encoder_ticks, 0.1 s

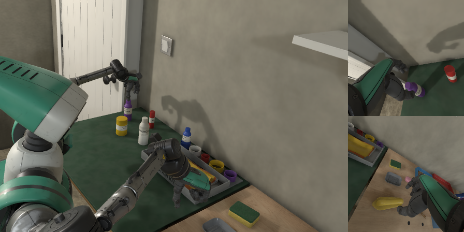R joints -19 126 52 123 97 -62 54, 460 -149 220, 0 0 -100, 98 19 0, 38, tips 15 10 124, 15 83 125, 6 43 75, -10 40 66, -21 39 59. L joints 109 98 -86 79 60 -66 38, 425 746 152, 9 12 -99, -58 -80 -15, 62, tips 15 -9 125, 24 -85 125, 7 -86 125, -10 -40 66, -22 -39 60. Torso joints 221. Base. Camera 170 -845 850, 26 86 -44, 96 -24 11
1830,3481,2638,3453,3148,1340,2660,38,15,10,124,15,83,125,6,43,75,-10,40,66,-21,39,59,3283,3162,1067,2947,2727,1303,2480,62,15,-9,125,24,-85,125,7,-86,125,-10,-40,66,-22,-39,60,221,0,0,2048

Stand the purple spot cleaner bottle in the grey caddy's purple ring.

1826,3482,2635,3454,3145,1344,2662,37,15,11,124,15,83,125,6,43,75,-10,40,66,-21,39,60,3308,3167,1045,2921,2722,1305,2469,62,15,-9,125,24,-85,125,7,-85,126,-10,-40,66,-22,-39,60,223,0,0,2048
